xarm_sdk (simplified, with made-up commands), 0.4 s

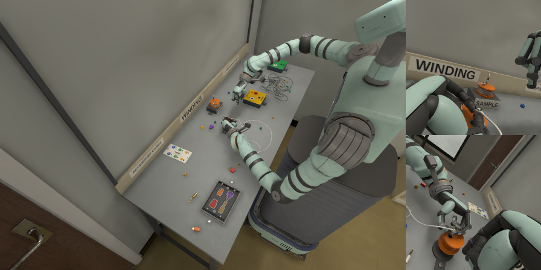R 488 -77 128, -10 22 -97, 33 93 18, 0, tips 18 37 68, 15 40 104, 5 36 63. L 487 -5 66, 17 -90 -40, -98 -11 -16, 2, tips 16 -27 90, 16 -46 91, 5 -38 53. Base. Camera 164 737 906, 36 -52 -77, -85 -53 -3
right.set_servo_cartesian([487.5, -77.2, 128.4, 169.6, -9.7, 162.0])
right.set_gripper_position(0)
right.move_thumb(17.9, 36.7, 67.5)
right.move_index(14.9, 39.8, 104.1)
right.move_middle(4.8, 36.3, 62.9)
left.set_servo_cartesian([487.1, -4.9, 65.6, -158.5, -64.7, -102.9])
left.set_gripper_position(22)
left.move_thumb(16.1, -27.2, 90.4)
left.move_index(15.7, -45.9, 91.4)
left.move_middle(5.4, -37.9, 53.0)
base.move(0.0, 0.0, 0.0)

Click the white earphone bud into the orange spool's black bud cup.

right.set_servo_cartesian([487.3, -76.9, 128.6, 169.6, -9.7, 162.0])
right.move_thumb(18.2, 37.7, 67.7)
right.move_index(14.9, 39.1, 104.9)
right.move_middle(4.8, 36.2, 62.8)
left.set_servo_cartesian([487.1, -5.4, 64.0, -158.2, -64.7, -103.3])
left.set_gripper_position(2)
left.move_thumb(16.7, -31.4, 88.5)
left.move_index(16.8, -42.3, 89.7)
left.move_middle(5.4, -37.9, 52.9)
base.move(-0.1, 0.0, 0.0)
